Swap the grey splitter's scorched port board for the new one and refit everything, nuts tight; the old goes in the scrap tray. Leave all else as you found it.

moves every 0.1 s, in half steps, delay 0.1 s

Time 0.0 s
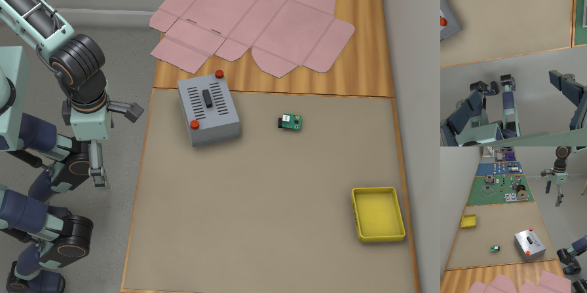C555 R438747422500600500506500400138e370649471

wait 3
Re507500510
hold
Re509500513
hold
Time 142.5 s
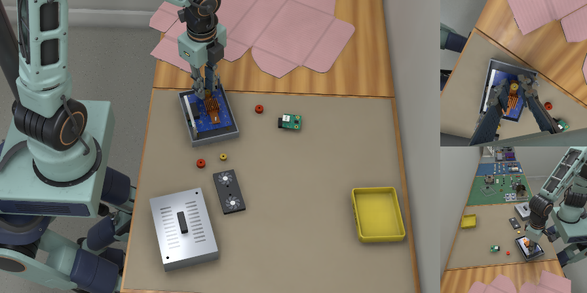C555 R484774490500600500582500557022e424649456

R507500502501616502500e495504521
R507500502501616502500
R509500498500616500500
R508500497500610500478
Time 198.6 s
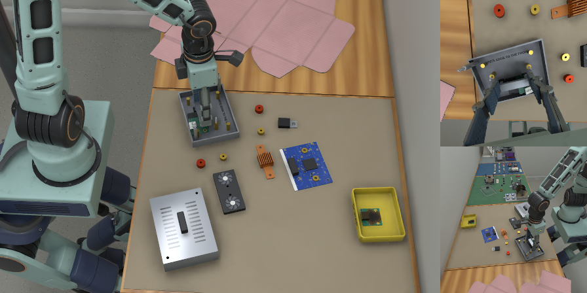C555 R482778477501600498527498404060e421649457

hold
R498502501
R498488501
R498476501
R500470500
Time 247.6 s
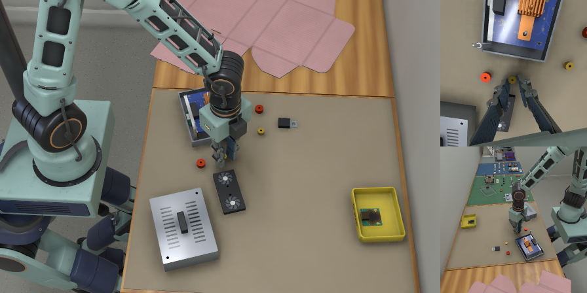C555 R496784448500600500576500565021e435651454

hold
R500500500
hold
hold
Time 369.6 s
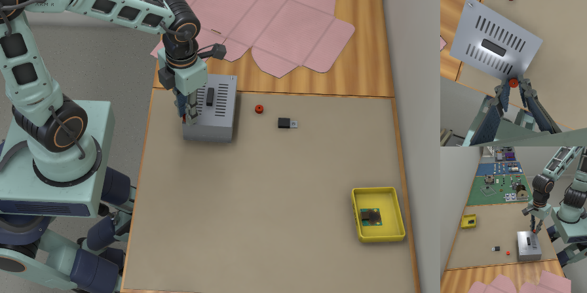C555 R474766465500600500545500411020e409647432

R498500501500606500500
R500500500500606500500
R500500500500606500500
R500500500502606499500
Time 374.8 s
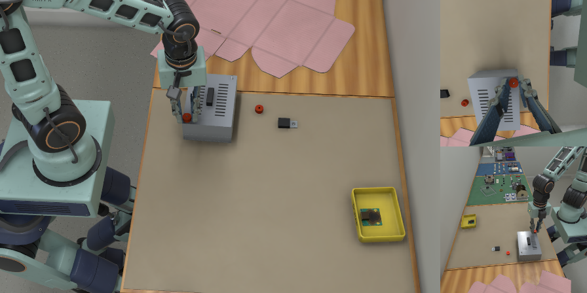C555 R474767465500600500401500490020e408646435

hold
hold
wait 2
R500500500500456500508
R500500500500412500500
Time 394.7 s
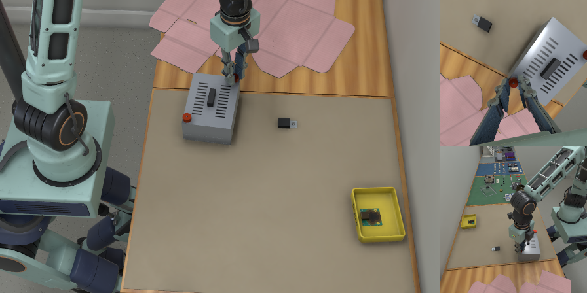C555 R501767494500600500413500450019e430653466

R500502500500536500500
hold
hold
R500502500500500500500
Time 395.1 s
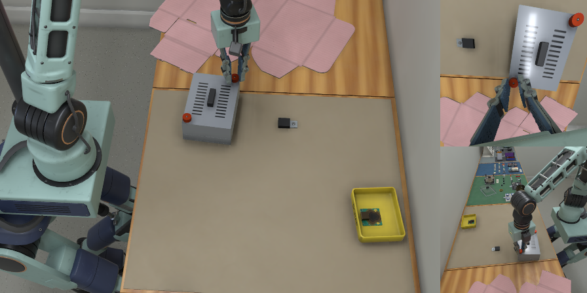C555 R501767494500600500404500474019e430653466

hold
R500502500500492500510
R500502500500454500500
R500502500500416500500
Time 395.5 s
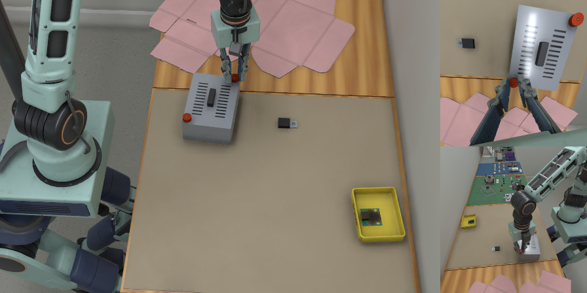C555 R501767494500600500408500461029e430653466

R500500500500398500500
R500498500500394500500
R500498500500394500500
R500500500500396500500
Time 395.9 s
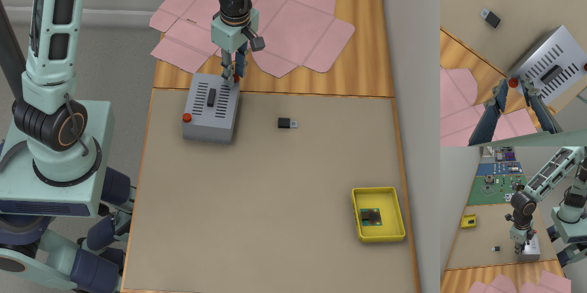C555 R501767494500600500462500407029e432653462

R500500500500396500500
R500500500500394500500e504500495
R500500500500394500500
R500500500500396500500
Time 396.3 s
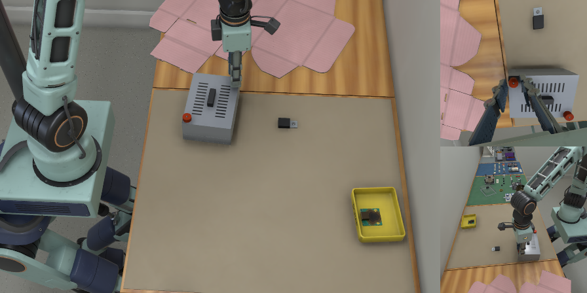C555 R501767494500600500539500408029e433652460

R502498499500396500500
R500500500498394501500
R500500500498394501500
R500500500500396500500
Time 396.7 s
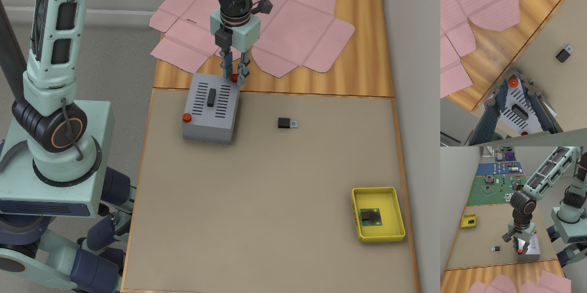C555 R501767494500600500589500454029e434652458

R500498500500394500500
R500500500500394500500
R500500500500394500500
R500500500500400500471
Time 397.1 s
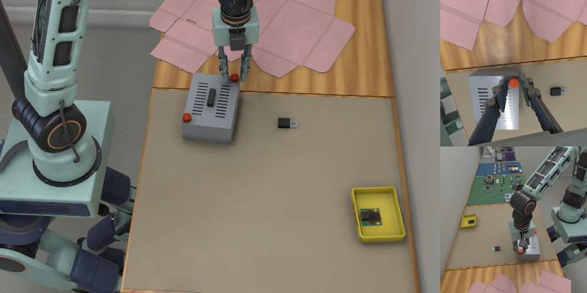C555 R501767494500600500595500531029e436652456

R500500500500432500500
hold
R500500500500530500500
R500500500500580500500e491500512
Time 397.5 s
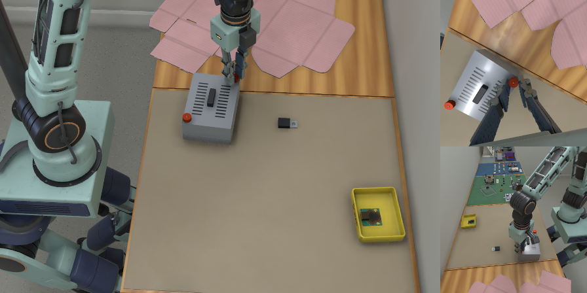C555 R501767494500600500577500564019e436652455

R500500500500602500500
R500500500500606500500
R500500500500606500500
R500500500500604500500
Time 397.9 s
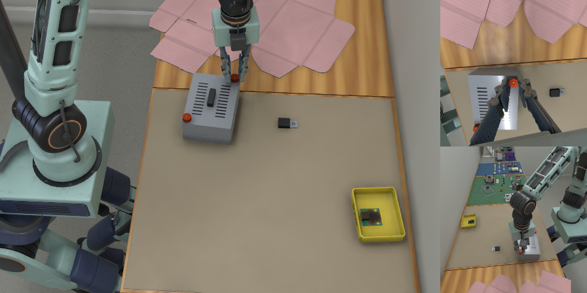C555 R501767494500600500600500494019e435652457

R500500500500606500500
R500500500500606500500
R500500500500606500500
R500500500500604500500e491500514
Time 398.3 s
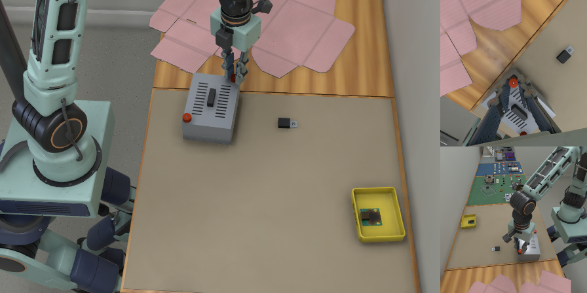C555 R501767494499600500566500425019e434652459

R500500500500604500500
R500500500500606500500
R500500500500604500500
R500500500500604500500
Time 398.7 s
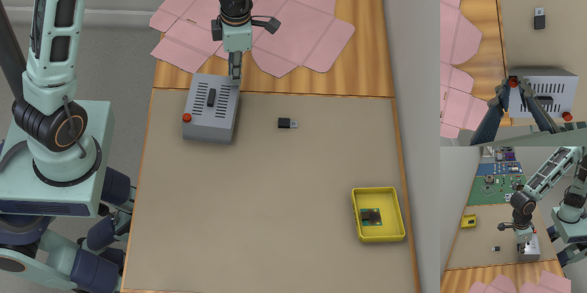C555 R501767494500600500493500400019e432653462

R500500500500606500500
R500500500500606500500
R500500500500606500500
R500500500500600500500e489504518
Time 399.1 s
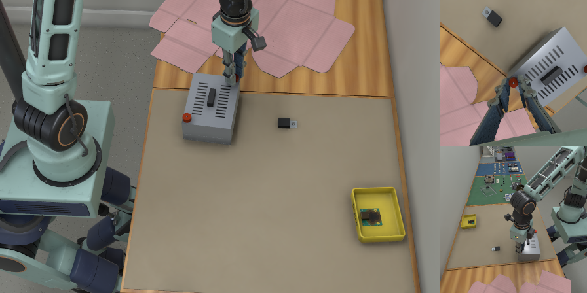C555 R501767494500600500425500434019e431653464

R500500500500570500500
R500500500500528500510
R500500500500470500500
R500500500500420500500
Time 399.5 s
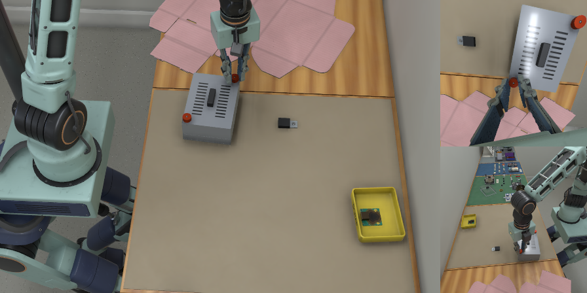C555 R501767494500600500405500467024e430653466

R500500500500398500500
R500500500499394498500
R500500500499394498500
R500498500500394500500
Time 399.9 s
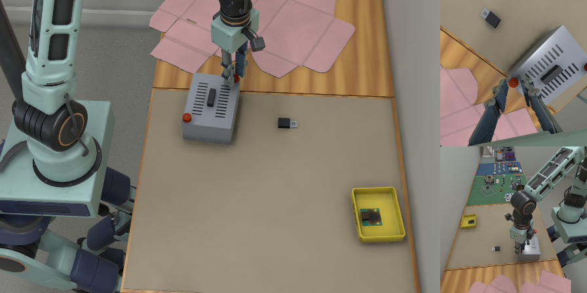C555 R501767494501600500453500412029e431653462

R500500500498396501500
R500500500498396501500
R500500500500394500500
R502500499500396500500
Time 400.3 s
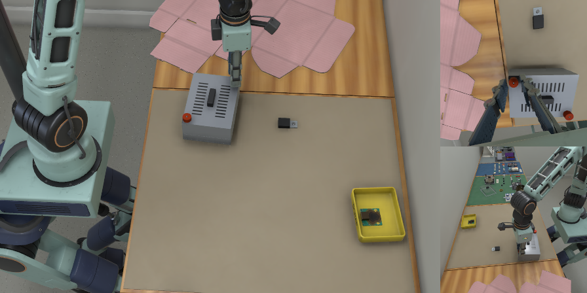C555 R501767494500600500530500405029e433652460

R500500500500394500500
R500500500500394500500e503500498
R500500500500396500500
R498500501500396500500
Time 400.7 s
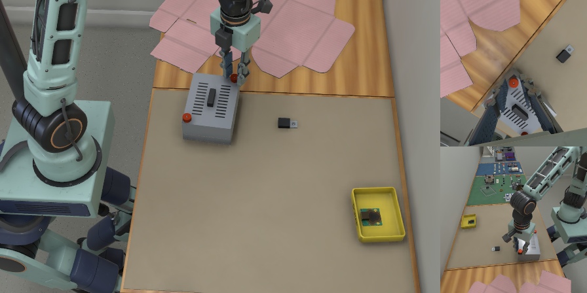C555 R501766494500600500589500455029e434652458

R502500499500396500500
R502500499500394500500
R500500500499396498500
R500500500499402498471
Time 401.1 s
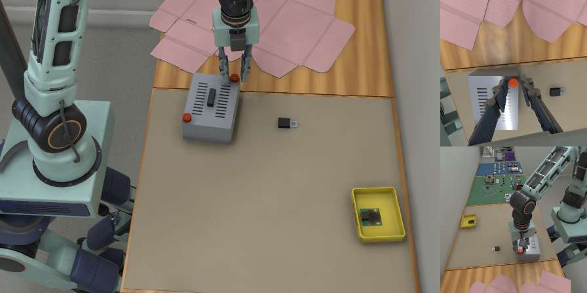C555 R501767494500600500595500531029e435652456

R500500500500432500500
R500500500500472500500
R500500500500530500500
R500500500500580500500
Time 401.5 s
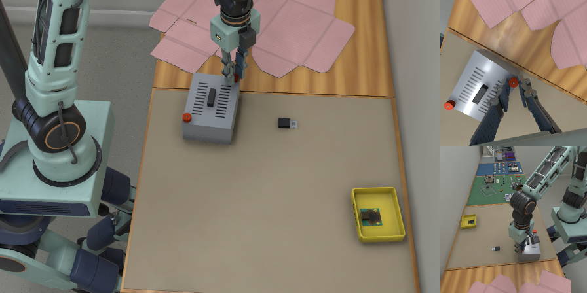C555 R501767494500600500581500559019e436652455

R500500500500602500500
R500500500500606500500
R500500500500606500500
R500500500500606500500e491500514
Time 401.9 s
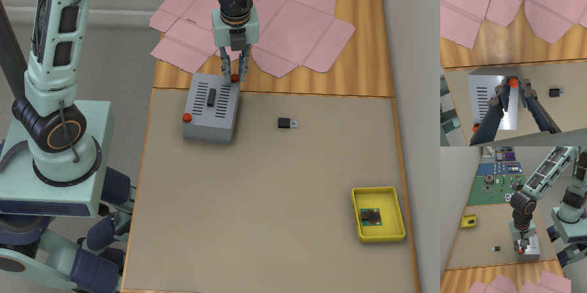C555 R501767494500600500599500485019e435652457

R500500500500606500500
R500500500500606500500
R500500500502606499500
R500500500502606499500
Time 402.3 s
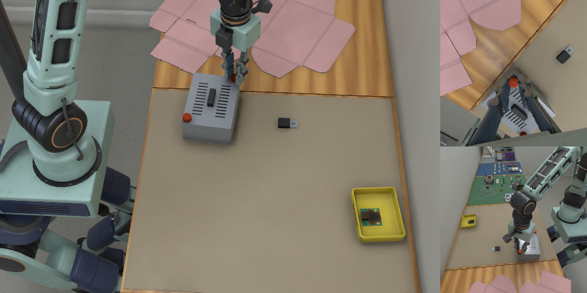C555 R501767494500600500566500425019e433652459

R500500500500604500500
R500500500501606502500
R500500500500606500500
R500500500500606500500e490502517
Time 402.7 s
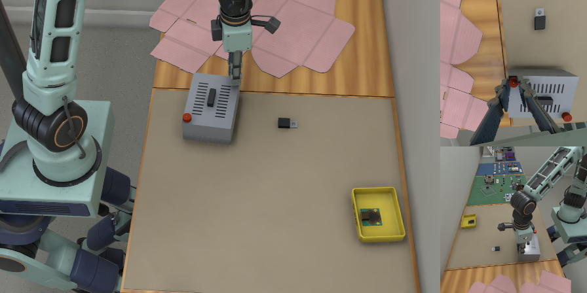C555 R501767494500600500493500400019e432652461

R500500500500606500500
R500500500500606500500
R500500500500604500500
R500500500500600500500
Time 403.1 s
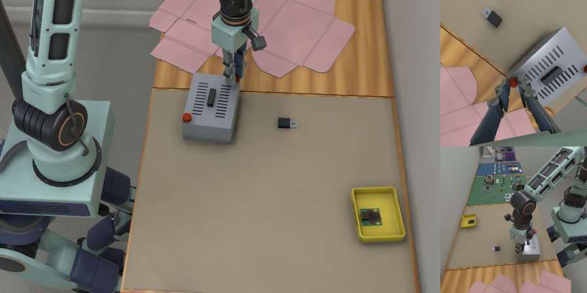C555 R501767494500600500424500435019e431653465

R500500500500570500500
R500500500500536500500
R500500500500514500500
hold
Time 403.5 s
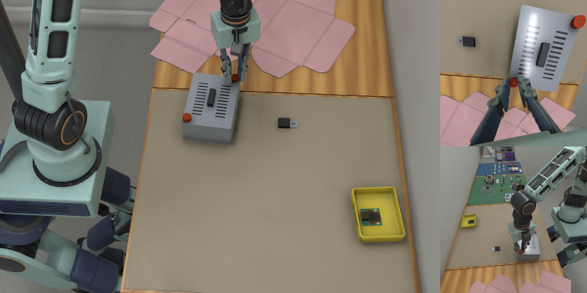C555 R501767494500600500404500473019e430653466

hold
R500500500500456500510
R500500500500410500500
R500500500500394500500
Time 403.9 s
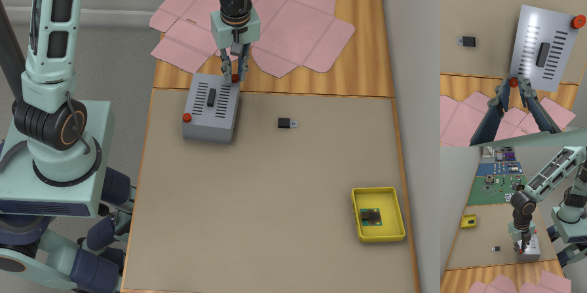C555 R501767494500600500417500444029e431653464

R500500500500396500500
R500500500500394500500
R500500500500396500500e502498493
R500500500500394500500
